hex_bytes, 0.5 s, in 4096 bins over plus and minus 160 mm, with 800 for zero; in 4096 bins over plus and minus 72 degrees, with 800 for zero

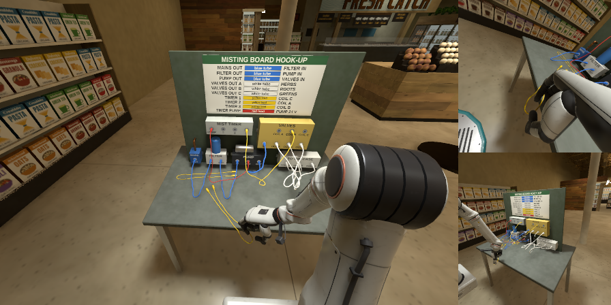R 108 774 392, -9 99 -11, -81 -1 59, 13, tips 24 42 154, 25 91 157, 9 61 105, -14 58 92, -30 56 85. Base. Camera 1584, 0 59 81, 100 0 0

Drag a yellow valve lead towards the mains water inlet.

7DA7D6A1780B76F7AAE9D7FF80C8008008008008008008007FB7F280C800800800800800800
